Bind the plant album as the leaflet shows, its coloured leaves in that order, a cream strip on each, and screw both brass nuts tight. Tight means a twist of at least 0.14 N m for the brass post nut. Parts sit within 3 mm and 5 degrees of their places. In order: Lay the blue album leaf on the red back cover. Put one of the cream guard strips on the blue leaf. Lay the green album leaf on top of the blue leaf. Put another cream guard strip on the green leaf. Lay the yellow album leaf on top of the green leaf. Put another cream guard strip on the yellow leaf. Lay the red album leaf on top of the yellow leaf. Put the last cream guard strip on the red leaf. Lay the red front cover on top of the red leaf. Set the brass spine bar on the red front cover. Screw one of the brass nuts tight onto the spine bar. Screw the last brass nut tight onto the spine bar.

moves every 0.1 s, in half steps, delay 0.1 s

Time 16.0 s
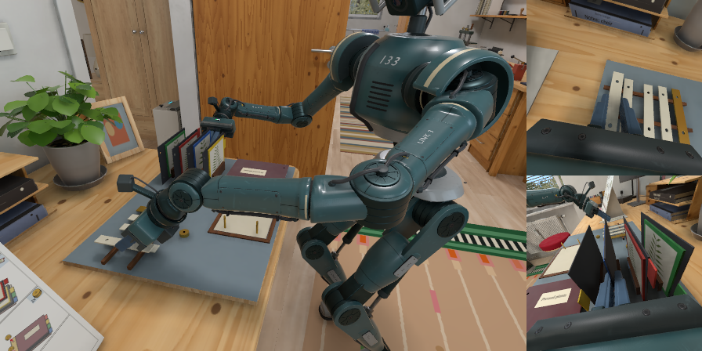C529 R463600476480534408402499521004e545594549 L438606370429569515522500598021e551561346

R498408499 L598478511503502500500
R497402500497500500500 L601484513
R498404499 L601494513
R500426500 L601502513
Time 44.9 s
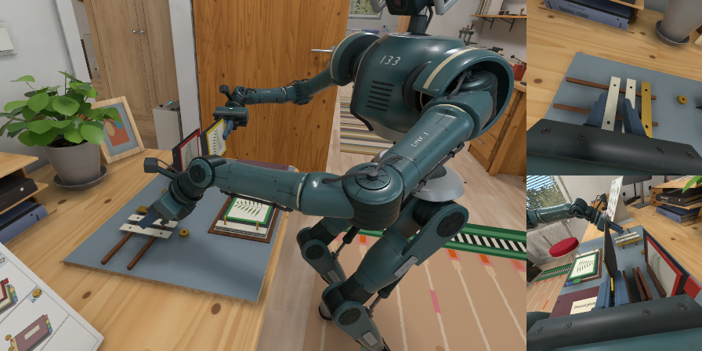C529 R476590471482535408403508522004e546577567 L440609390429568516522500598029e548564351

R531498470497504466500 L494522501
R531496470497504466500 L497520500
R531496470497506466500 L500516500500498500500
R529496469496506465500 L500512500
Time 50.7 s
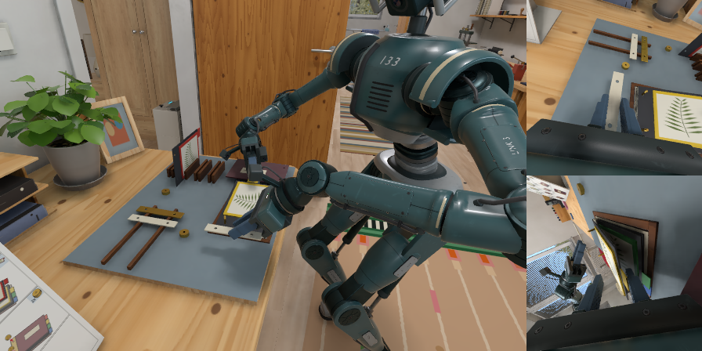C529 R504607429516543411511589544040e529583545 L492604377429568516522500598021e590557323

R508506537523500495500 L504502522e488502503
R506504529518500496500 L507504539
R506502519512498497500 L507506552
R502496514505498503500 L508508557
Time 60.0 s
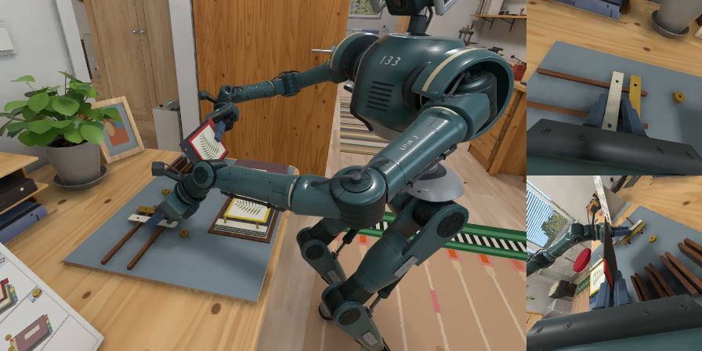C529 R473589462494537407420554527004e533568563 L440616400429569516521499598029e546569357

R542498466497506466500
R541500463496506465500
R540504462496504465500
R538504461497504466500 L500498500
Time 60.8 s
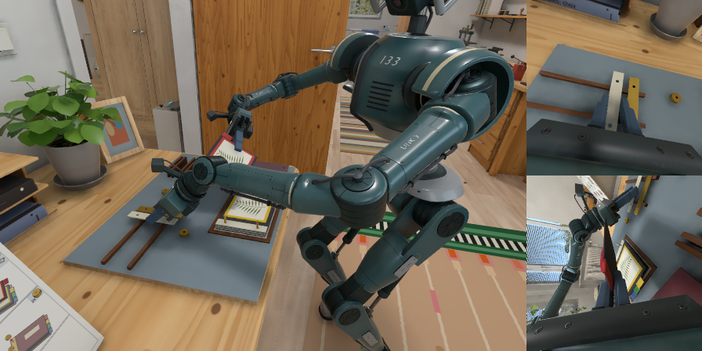C529 R490591446506533406460587528004e530569560 L441613399429569516521500598021e546568356

R537506458496504465500e487504483 L532456486
R536506460496504465500e487504483 L556466476
R536506460497504466500e490508483 L575472467
R535508461498504469500e491512481 L586480463
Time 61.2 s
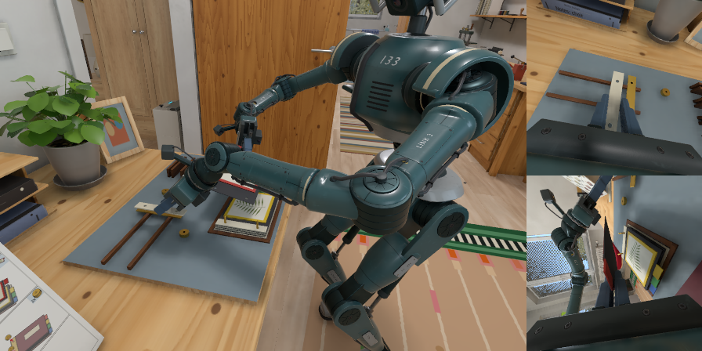C529 R499592436511528405487595527004e528570556 L450604396429569516521500598021e550564348

R528512468497504473500 L590486461
R522516476497504480500 L592494460
R511514488500502490500 L592502460
R505512496501500496500 L592510460
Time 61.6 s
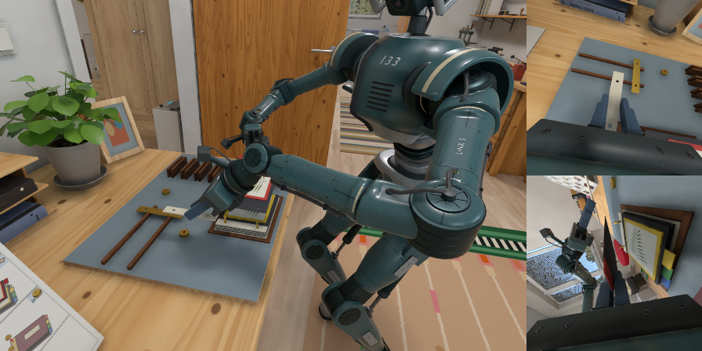C529 R504595430513524404505597525004e527574552 L470601387429568515521500598021e566562334

L588514462
R500502500 L580514466
R500500500 L560512474
L539508483
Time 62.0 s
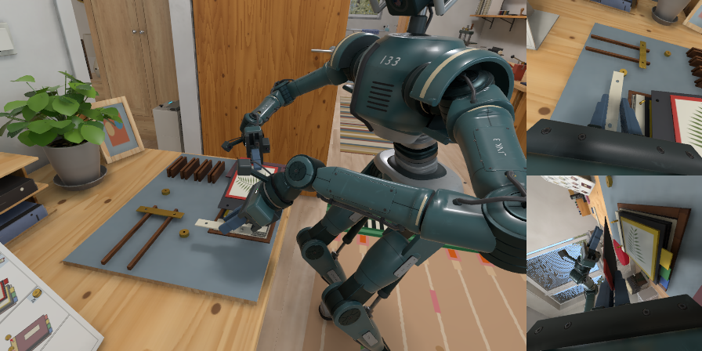C529 R505596430513525404506597526004e527574552 L488603379429568515521500598021e585559325

L519504494500502500500
hold
L500502500
hold
hold
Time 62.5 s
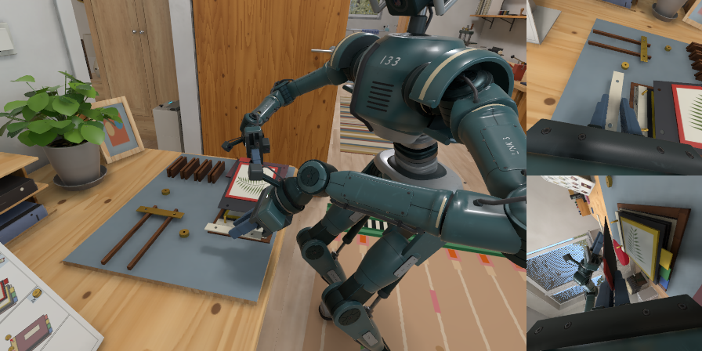C529 R504596430513525404506597526004e527574552 L492604377429568516522500598021e590557323

R500500497
R497502493
R495506487498500499500
R496508482
R497508483497498500500
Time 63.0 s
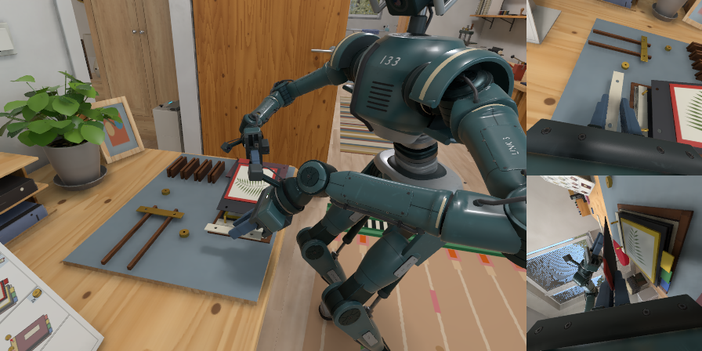C529 R504597428513524404506597525004e526575550 L492604377429569516522500598021e590557323

R497510488
R497510493
R498510499
R500512500
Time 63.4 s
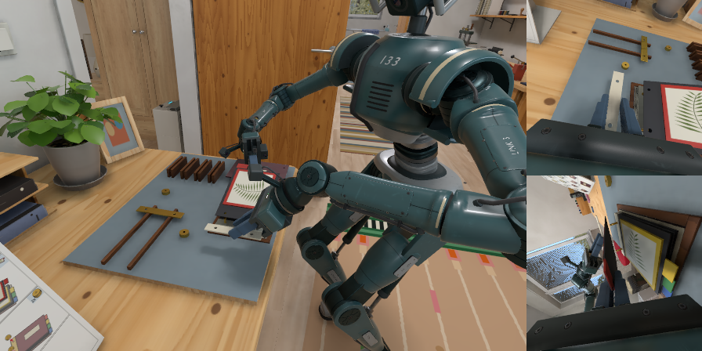C529 R503599425514523404506597524004e526578547 L492604377429569516522500598021e590557323

R500514500
R500516500
R500514500
R500510500
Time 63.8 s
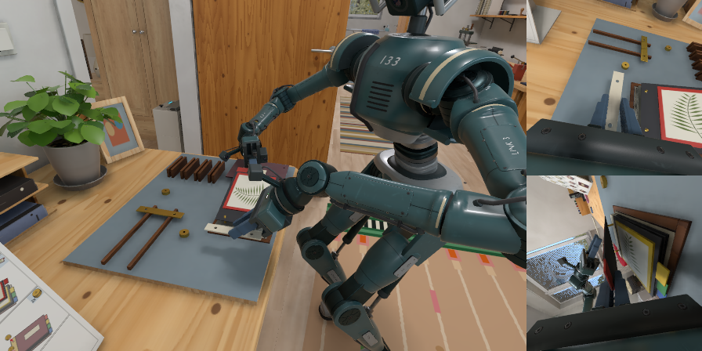C529 R503602425514523404506597524004e527580546 L492604377429568516522500598021e590557323

R500508500
R500504500
hold
hold
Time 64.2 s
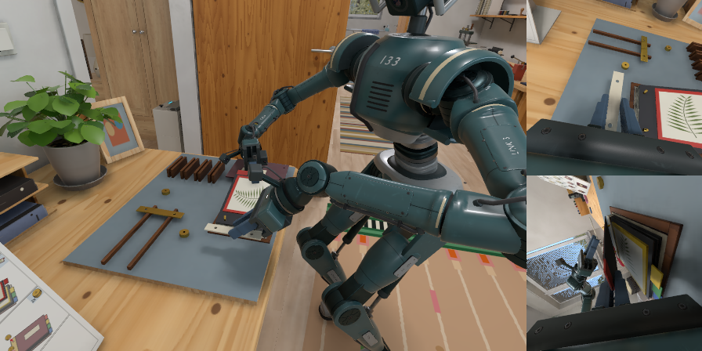C529 R503604425514523404506597524004e527581546 L492604377429568516522500598021e590557323

hold
R500500500501500498536
R499502502504500498500
R500502503508500499500
R503506507518500496500
R503510512526500494500
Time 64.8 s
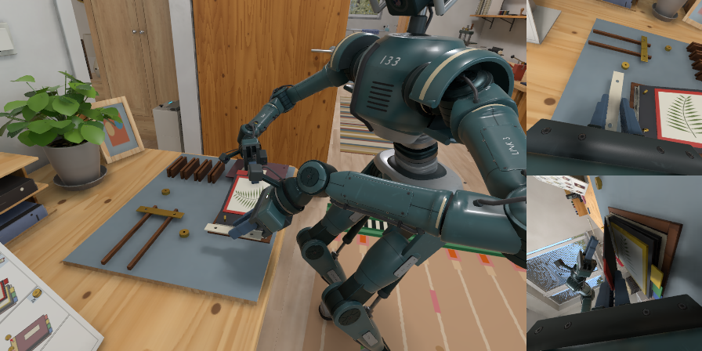C529 R503604425514526404506596527004e526579546 L492604377429568516522500598021e590557323

R503508517530500492500
R503508520533500492500
R504506522532500493500 L501500508
R505506523529500494500 L502502521e489502502
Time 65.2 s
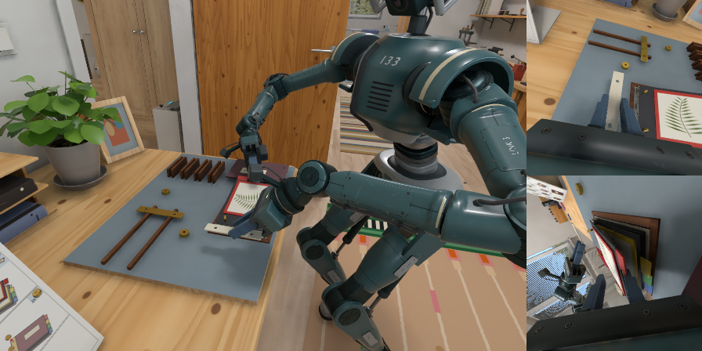C529 R504606429516545412512587547036e519566547 L492604377429568516522500598021e590557324

R505504521521500495500 L507504539
R501502516514500498500 L508506550
R500492517503498500500 L509508556
R500480527493494500540 L509506556
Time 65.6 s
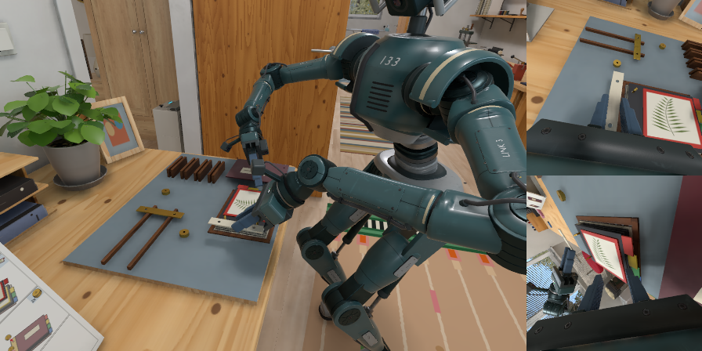C529 R505607433517559421515578561040e515557547 L493605385429568516522500598021e586560325

R498464548484490501500 L509504543
R494454567478486504500 L504504525
R487456577475484504500 L501502513501500498500
R480466584476484503500
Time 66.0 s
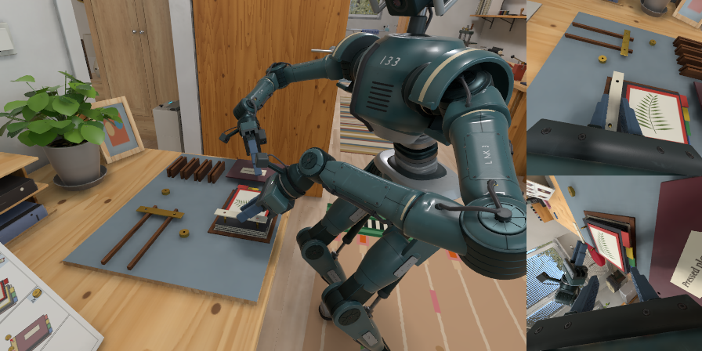C529 R504600443522551417509584553061e523559557 L495606394429568516522500598021e582565328

R470484587476484503500
R464498588478484504500
R459504589479486502500
R459506589479486502500
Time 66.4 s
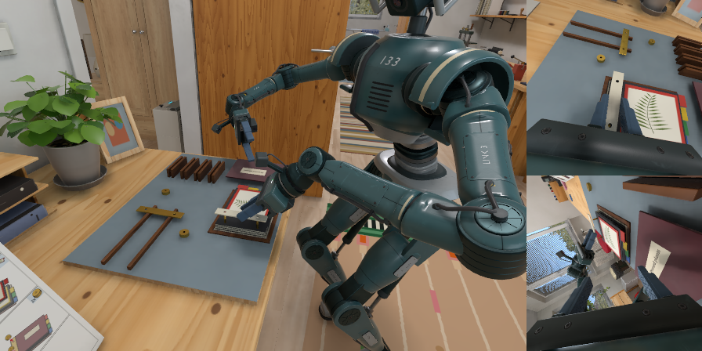C529 R497595465532534412501593536080e532562565 L495606395429569516522499598021e581565328

R460508587479486502500
R464512582480486503500
R473520562482488502500
R481524540484490501500
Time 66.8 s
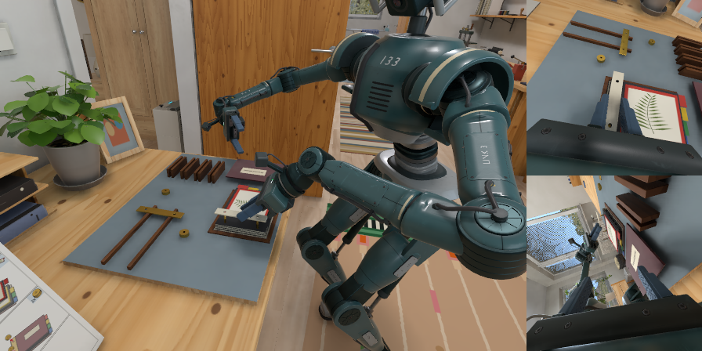C529 R489597482540522411496597522080e532564564 L495606395429569516522499598021e581565328

R490522520489492502500
R499518504494494501500
R501512498497498500500
hold
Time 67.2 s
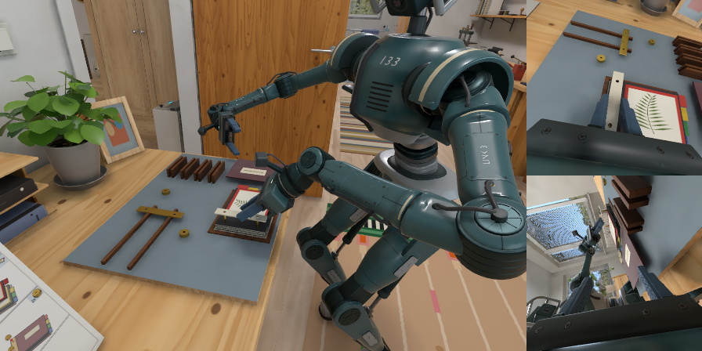C529 R486601488545514412494599513080e529569559 L495606395429569516522499598021e581565328

hold
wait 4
R498498499
hold
R500500500
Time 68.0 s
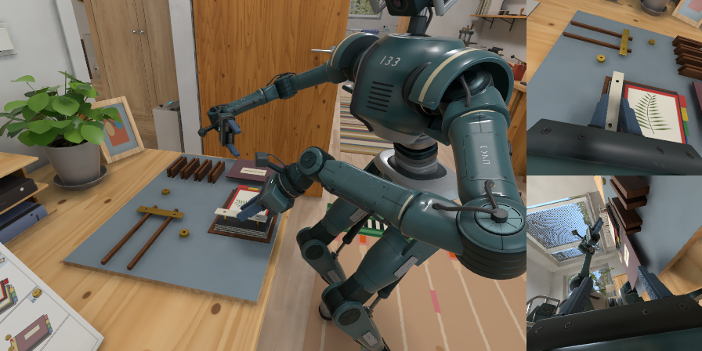C529 R486602488545514412494599512080e529569559 L495606395429569516522499598021e581565328

hold
hold
R500506500500498500500 L500502500
R498512499
R500516497500498500500 L502506501499500502500
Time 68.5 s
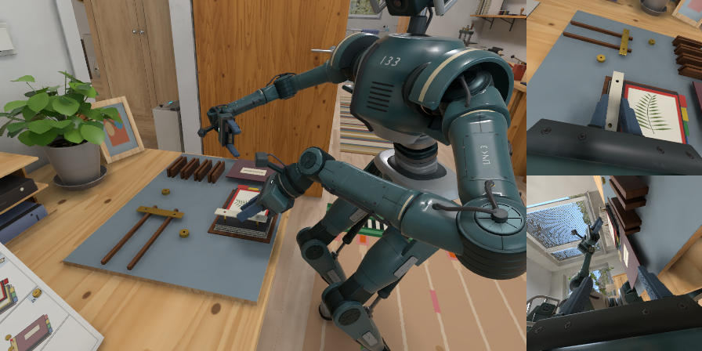C529 R486602488545514412494599512080e529569558 L495607395429569516522499598021e581565328

R502520497500498500500 L502510501
R503520492 L502512501
R504516491 L500512500
R505508489 L500514500
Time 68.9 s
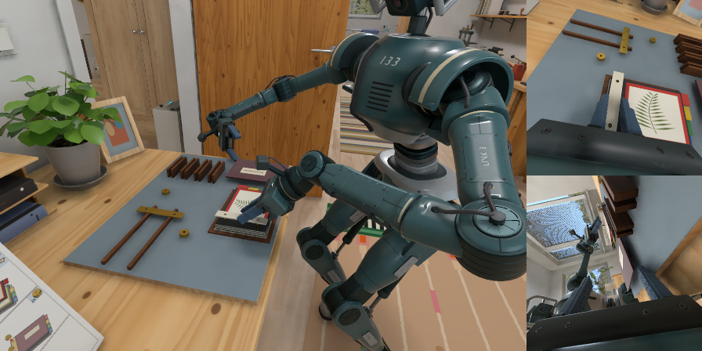C529 R486606486546514412493599512080e528571556 L495609395429568516522500598021e582566329

R509504484 L500516500
R512504479e500496503 L500514500
R512504479 L500510500500500500510
R511504478 L501508498500500497508
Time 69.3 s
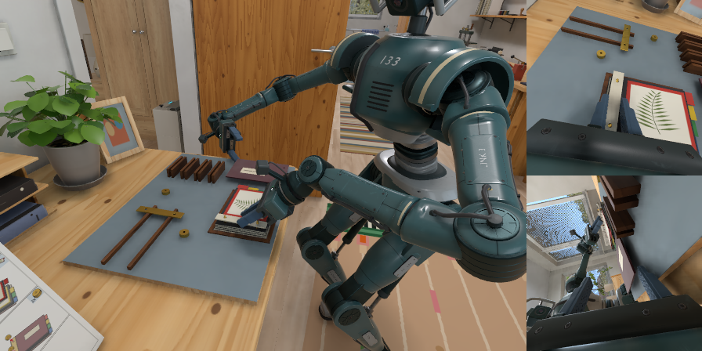C529 R488607484546515412493599513079e528571556 L495611395428568516522500598021e582567329

R511504478
R510504483
R508504489 L500500500500500500500
R506504492
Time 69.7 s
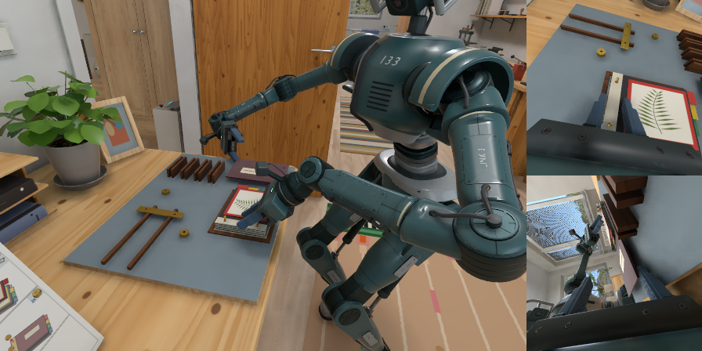C529 R489607481546515413493599513079e528571556 L495612395429569516522500598029e582567329

hold
hold
R505504493500500497500 L500492500
R503504495502500497460 L497482500
R503506495505500493460 L486472502e483484500
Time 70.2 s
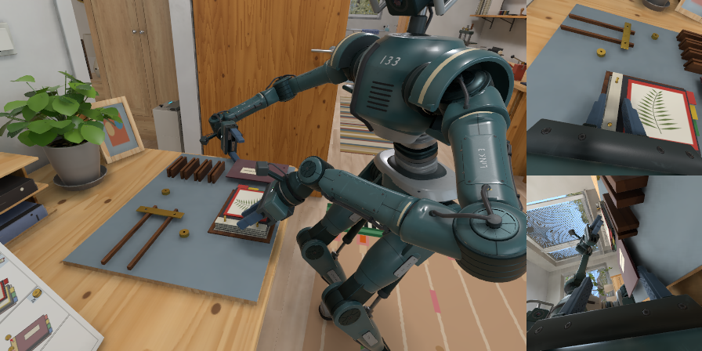C529 R489607480546515413493599513079e528571556 L495611395429569516522500598029e582567329

R501504496507500493460 L468468507
R497500498510500493460 L440478516
R497500500510500493460 L418492522
R497502500510502493460 L405502526
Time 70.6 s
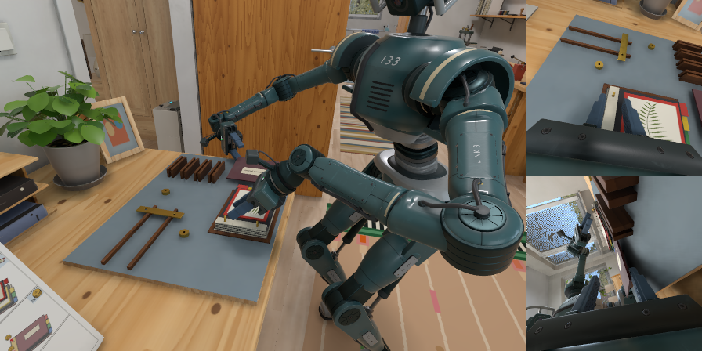C529 R490608480547519414499598521045e527570556 L485605397429569516522500598029e571566333

R497502500512502494460 L401504528
R497500500512500494500 L400504527e426500553
R497502500510500493500 L401504525500498500500
R500502500509500494500 L404504525
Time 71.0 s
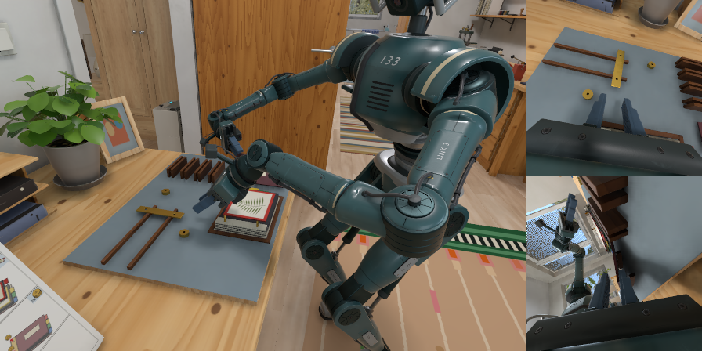C529 R489608480547523415503596528013e527569556 L466606403429569516522500598029e559568342

R500500500508500496500 L411504525500500500500
L433502518
R499496502500500500500 L457502511
R500488500492500504500 L480500503
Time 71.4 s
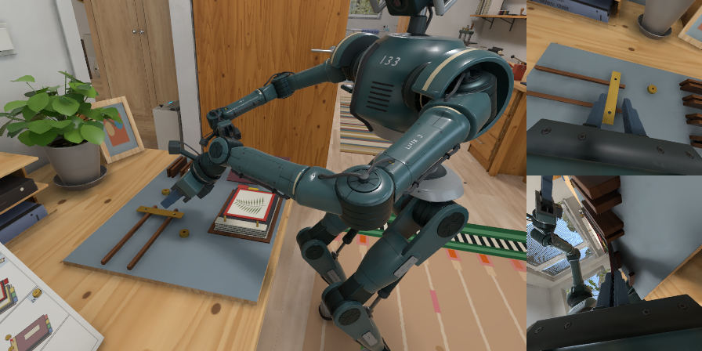C529 R489608480548526416507594533003e526568556 L447607408430569516521500598029e546567355

R498476499485500511500 L494500501
R498466499478498514500
R500460500474498516500
R501460498473498517500
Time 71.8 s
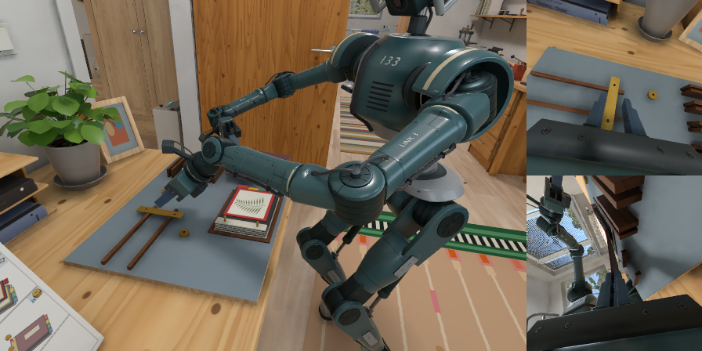C529 R489603480547521414500597523003e527568557 L444607409430569516521500598029e544567357

R501462498474498516500
R498470499480498510500
R500482500488498506500
hold
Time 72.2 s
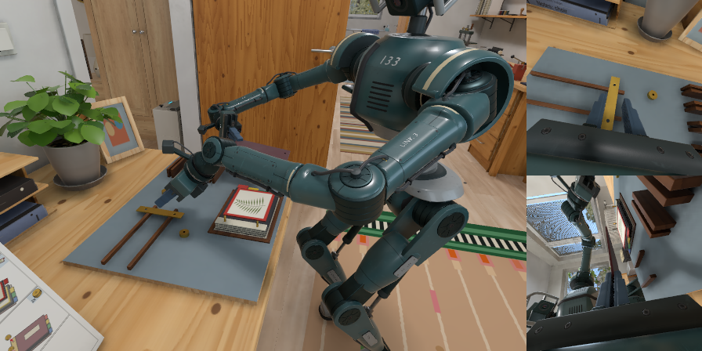C529 R489596479546511412488599505003e529568558 L444607409429569516521500598029e544567357

R500498500497500500500
hold
hold
L497504500
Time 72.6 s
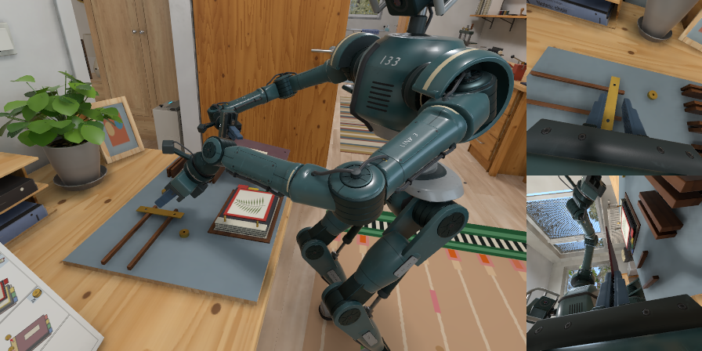C529 R489595479547509412486599503003e529569558 L444607409429569516521500598029e545567357

L494510501
L493518503
L492522501
L492524501
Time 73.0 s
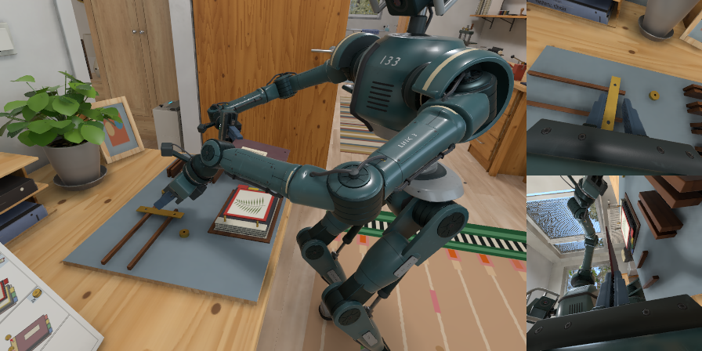C529 R489595479547509412486599503003e529569558 L443609409430569515521500598029e544568358

L494524501
L497520500
L499516502
L500510500
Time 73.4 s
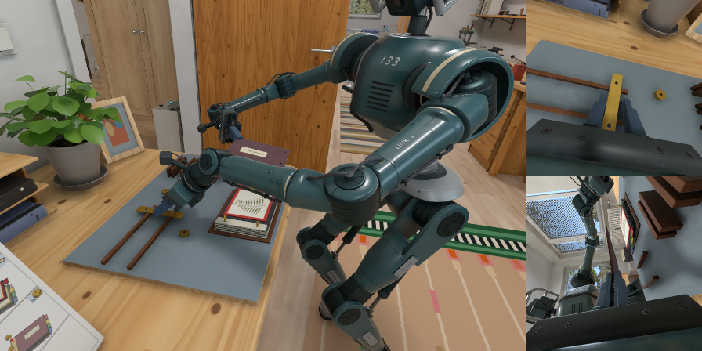C529 R489595479547509412486599503003e529569558 L442614409429569516521500598029e544569360

L500506500
hold
hold
L500500500500500500471
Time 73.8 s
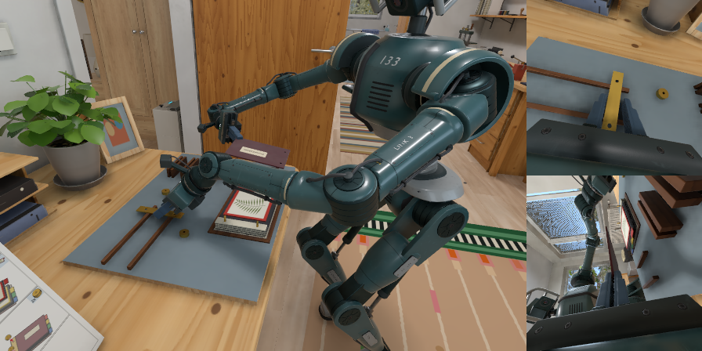C529 R489595479547509412486599503003e529569558 L442616409430569516521500598029e544570361

hold
hold
hold
hold
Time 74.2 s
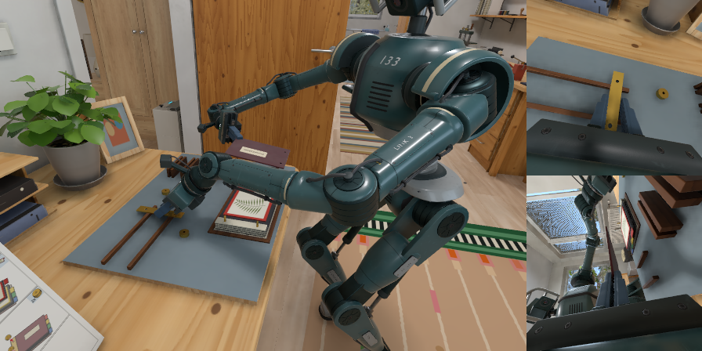C529 R489595479547509412486599503003e529569558 L442616409430569516521500598021e544570361

hold
L500498500
L500490500
L501478498
L502462497
L505446493
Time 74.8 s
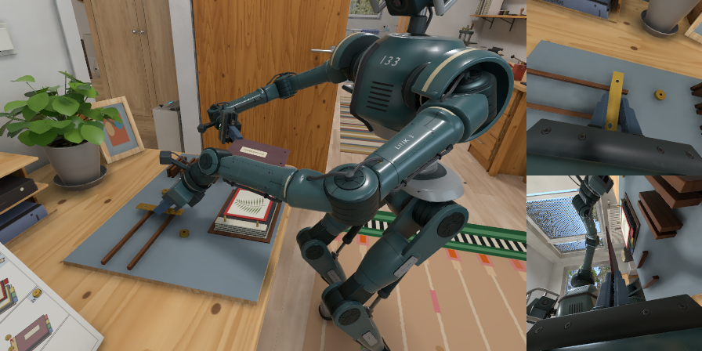C529 R489595479547509412486599503003e529569558 L442613409430569515521500598021e544569360

L510434483
L514434473
L515448476e509472470
L510466483e508478479
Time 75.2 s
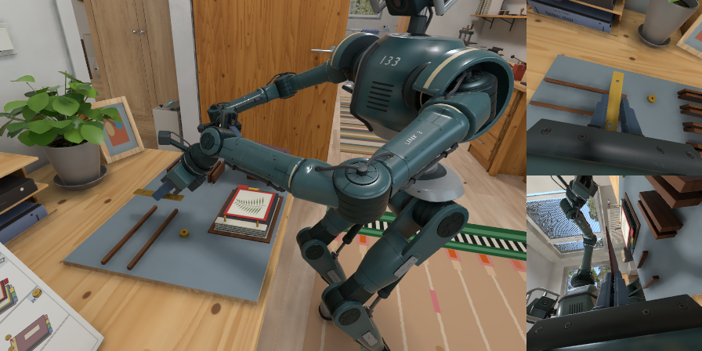C529 R489595479547509412486599503003e529569558 L445599405429569516521500598021e545564354

L504484491
hold
hold
hold
B499501499
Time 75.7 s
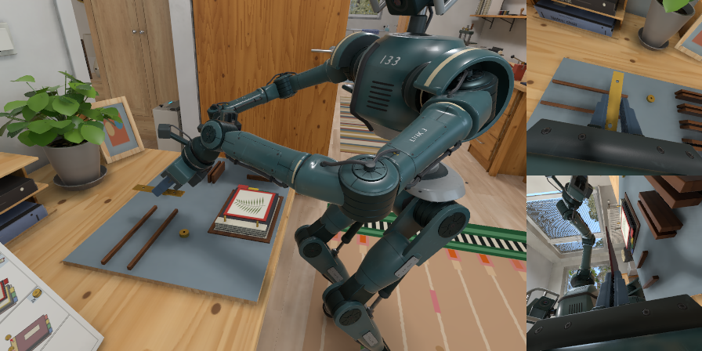C529 R489595479547509412486599503003e529569558 L446596403430569516521500598021e546561352

B498504494
B494510485
B490518475
L503498500 B487524466
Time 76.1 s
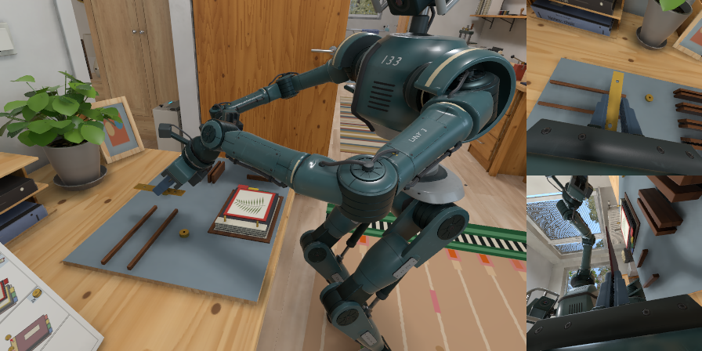C529 R491595480545509411487599503003e532569558 L446596405430569517523500597021e545561351

B485529459
B484532455
B483533453
B484532454
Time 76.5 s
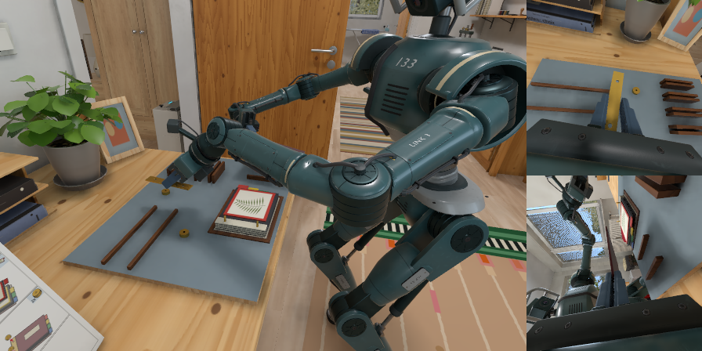C529 R503595483534509406487599505003e554569555 L450596413433569525535500594021e542561348

B485530457
B487526463
B489521471
B492514480
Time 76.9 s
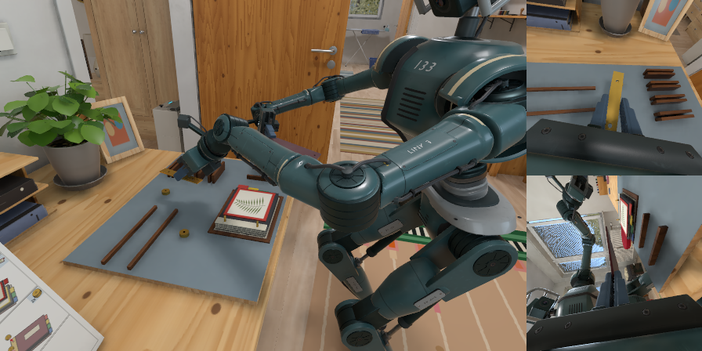C529 R517595484521509403488599506003e577569549 L455596422436569534547500588021e537561345

B496506491
hold
hold
hold
